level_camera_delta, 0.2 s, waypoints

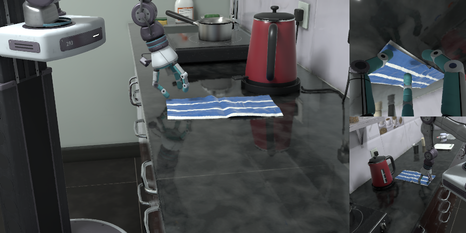R -3 393 1219, 36 93 -4, 89 -33 30, 50, tips 0 -32 123, 28 16 123, -27 16 123. Camera 429, -1 36 93, 100 2 0

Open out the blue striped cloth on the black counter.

R520486486502504511544t500478500i520511500m480512500
